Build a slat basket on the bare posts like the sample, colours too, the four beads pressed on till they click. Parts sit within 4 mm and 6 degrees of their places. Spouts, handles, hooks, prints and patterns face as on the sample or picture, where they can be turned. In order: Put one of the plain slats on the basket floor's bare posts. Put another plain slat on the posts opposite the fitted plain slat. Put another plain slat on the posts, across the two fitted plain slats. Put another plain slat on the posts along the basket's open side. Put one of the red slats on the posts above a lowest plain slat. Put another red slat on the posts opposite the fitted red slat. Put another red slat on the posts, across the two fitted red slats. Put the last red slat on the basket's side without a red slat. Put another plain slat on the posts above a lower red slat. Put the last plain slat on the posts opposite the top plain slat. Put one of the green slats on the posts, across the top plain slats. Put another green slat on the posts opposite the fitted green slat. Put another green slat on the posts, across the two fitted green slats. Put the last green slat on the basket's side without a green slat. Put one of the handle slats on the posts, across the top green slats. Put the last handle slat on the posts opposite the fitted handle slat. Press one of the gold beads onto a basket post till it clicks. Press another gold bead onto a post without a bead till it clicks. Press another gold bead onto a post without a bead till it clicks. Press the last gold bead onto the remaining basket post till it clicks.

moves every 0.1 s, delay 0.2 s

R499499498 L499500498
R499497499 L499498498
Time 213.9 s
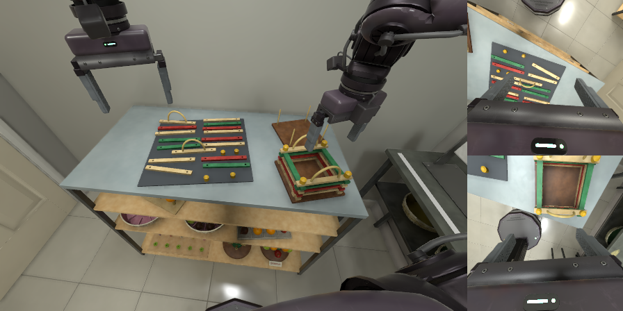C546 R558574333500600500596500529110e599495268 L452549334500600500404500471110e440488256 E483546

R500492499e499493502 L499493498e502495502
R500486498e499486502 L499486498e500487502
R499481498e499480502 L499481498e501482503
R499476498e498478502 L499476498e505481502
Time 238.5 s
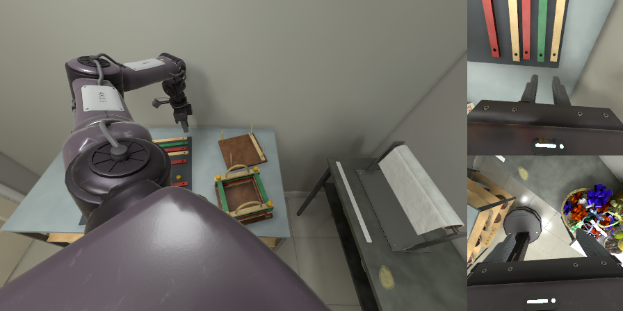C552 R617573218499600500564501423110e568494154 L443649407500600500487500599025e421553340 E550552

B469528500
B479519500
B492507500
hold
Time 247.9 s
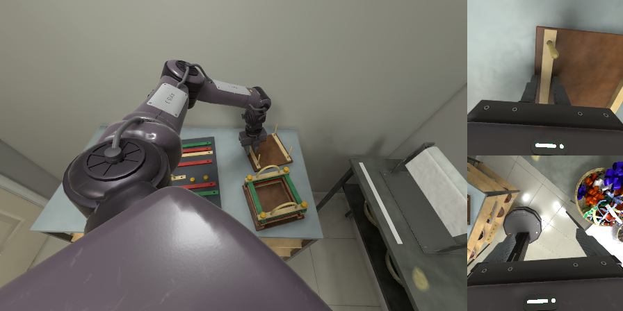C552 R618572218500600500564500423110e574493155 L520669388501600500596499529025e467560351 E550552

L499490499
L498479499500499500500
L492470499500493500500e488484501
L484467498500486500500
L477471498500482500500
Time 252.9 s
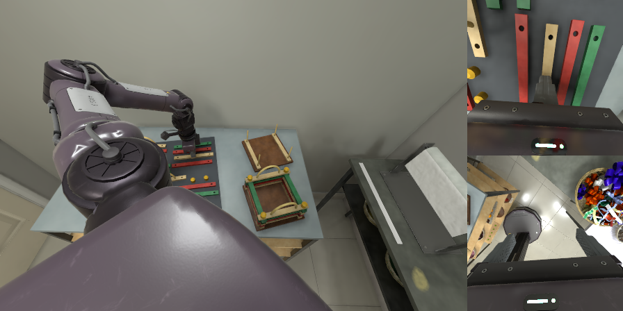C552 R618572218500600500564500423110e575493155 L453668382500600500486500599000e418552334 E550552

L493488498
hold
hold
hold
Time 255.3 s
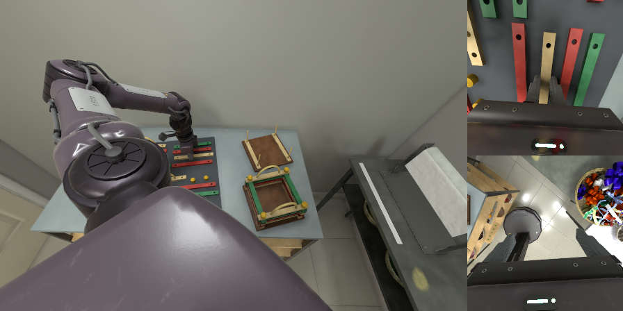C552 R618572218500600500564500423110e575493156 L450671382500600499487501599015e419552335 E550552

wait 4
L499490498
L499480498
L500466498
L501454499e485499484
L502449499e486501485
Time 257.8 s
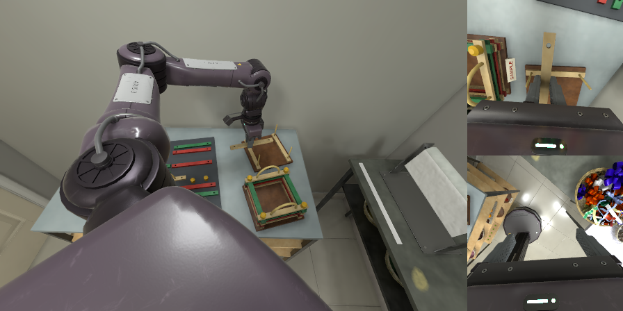C552 R618572218500600500564500423110e574494155 L521641375501600500474501597015e457550351 E550552

L538505495
L523508497500499499500
L508509498
L500505499
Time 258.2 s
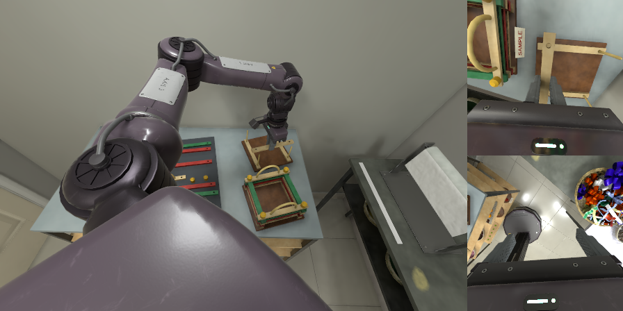C552 R618572218500600500564500423110e574493155 L540643373500600500472500596015e473549352 E550552

hold
hold
L499500499
hold
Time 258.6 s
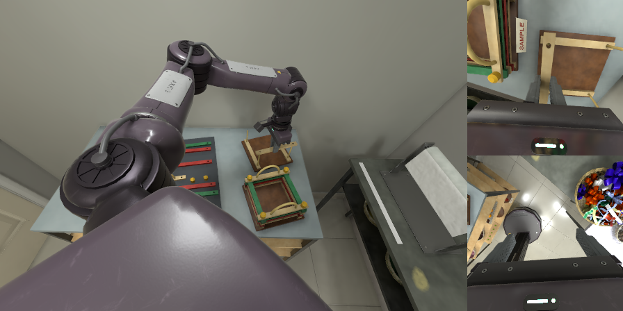C552 R618572218500600500564500423110e574493155 L541645373501600500471501596015e474550352 E550552

hold
hold
L498499500
hold
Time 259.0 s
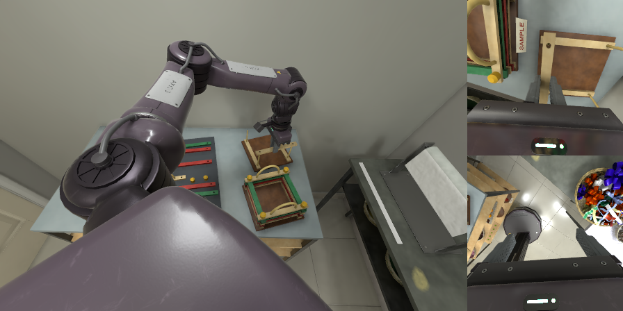C552 R618572218500600500564500423110e574493155 L541645373501600500471501596015e474550352 E550552

hold
hold
L500502499500500501500
L500505499501501501500
L500507499
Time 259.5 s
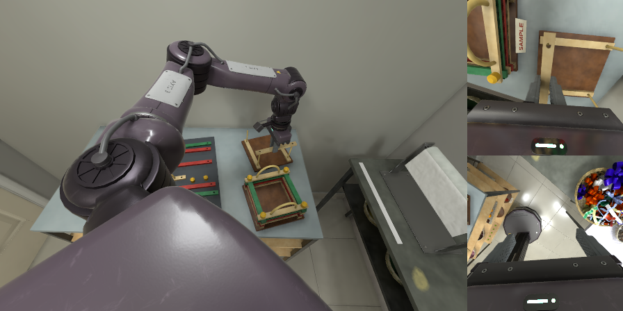C552 R618572218500600500564500423110e574493155 L541645373501600500471500596015e474550352 E550552

L499508499500500500500
L499514499
L499520499
L499526499
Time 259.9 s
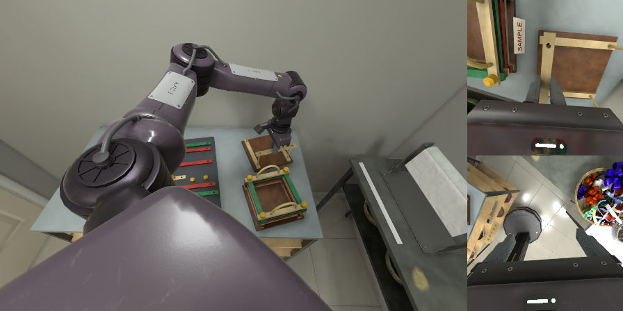C552 R618572218500600500564500423110e574493155 L541649373500600500471500596015e476553352 E550552

L499529499
L499527499
L499521499
L499513499
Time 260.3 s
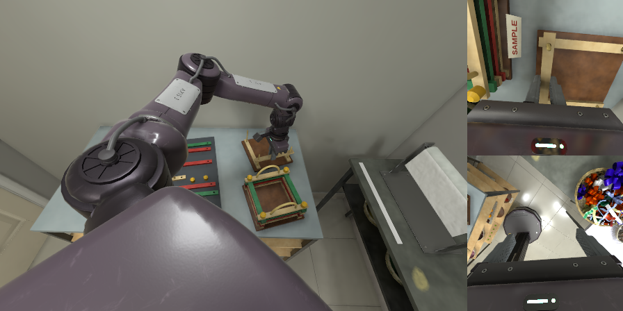C552 R618572218500600500564500423110e574493155 L541661373500600500472500596015e479559351 E550552

L499506499500500500510
L499502499
hold
hold
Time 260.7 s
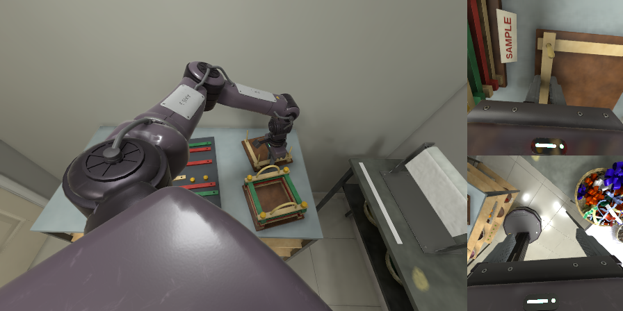C552 R618572218500600500564500423110e574493155 L541667373500600500472500596015e480561350 E550552

hold
hold
hold
hold
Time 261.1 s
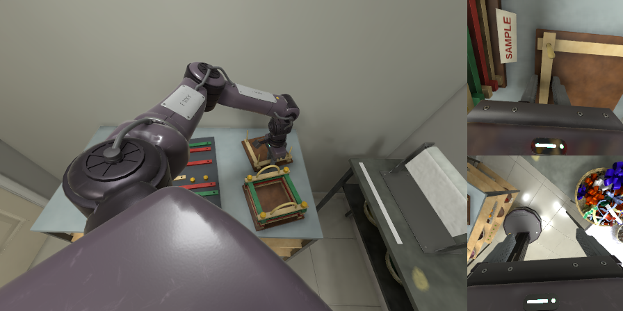C552 R618572218500600500564500423110e574493155 L541667373500600500472500596025e480561350 E550552

L499490500
L499479500
L499464499e495481503
L497454498
L484458495
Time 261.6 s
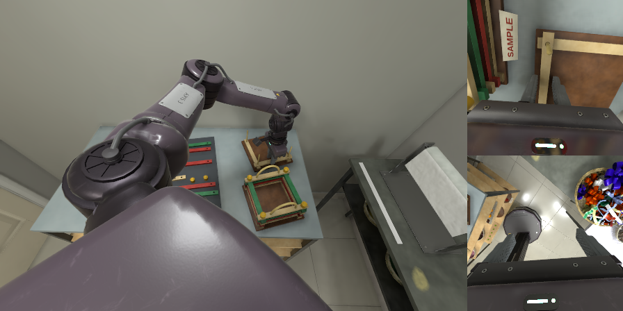C552 R618572218500600500564500423110e574493155 L541661373500600500472500596025e477556351 E550552

L469469490500501500500
L457482487
L449493486500502500500
L447499486
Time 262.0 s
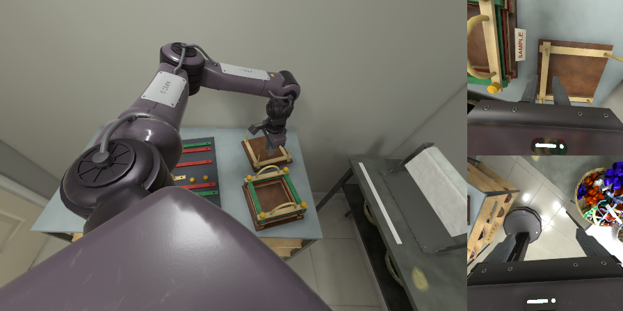C552 R618572218500600500564500423110e574494155 L532645370500600501472499596025e461550352 E550552

L448500485500502500500
L449500484
L449499484499502500500
L448499485
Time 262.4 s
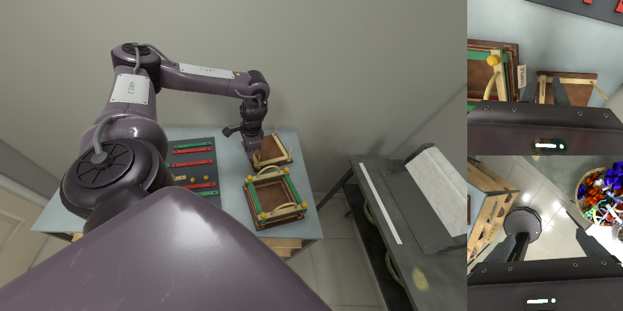C552 R618572218500600500564500423110e575493155 L509644364500600501475499597025e438551346 E550552

L447500485500502501500
L447500484500502501500
Re501499503 L448500484500502500500e459504463
L449500485500502500500e462502460
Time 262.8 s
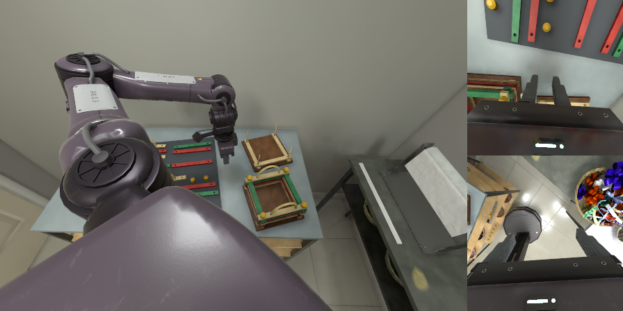C552 R618572218500600500564500423110e575493155 L486644357500600500478500598025e417551333 E550552

L450500484e467493459
Re502499501 L448499484500502501500e472485458
L448499485
L448499485500502500500
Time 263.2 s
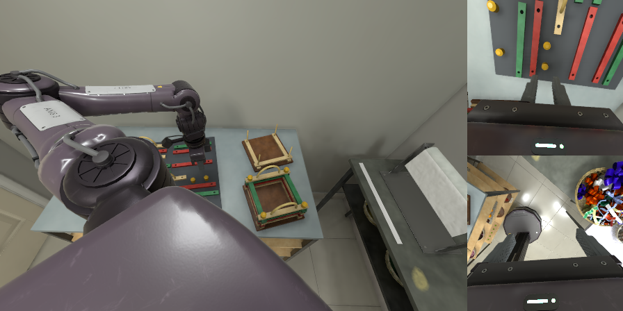C552 R618572218500600500564500423110e575494156 L463645350500600500480500598025e402549314 E550552

L449499485
L449500485500502500500e488491455
L448500485
L448500485500502500500
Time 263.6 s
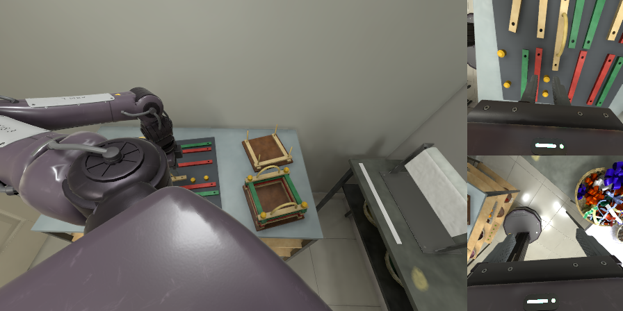C552 R618572219500600500564500423110e575494156 L440645344500600500483500599025e394543293 E550552

L449501484e500481469
L453501485500501500500e505471484
L459501488500501500500e508465496
L471502492e507472502
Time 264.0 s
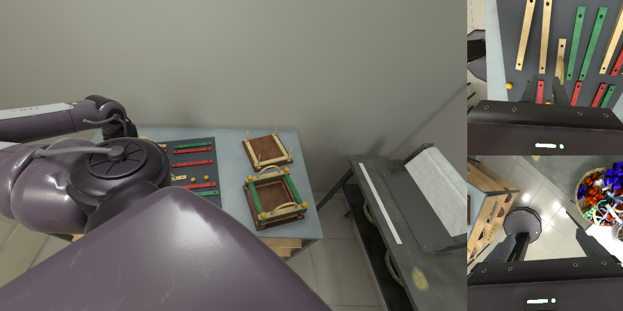C552 R618572219500600500564500423110e576493157 L418645338500600500486500599025e394534280 E550552

L483502495e505482504
L492501497e503490504
hold
hold
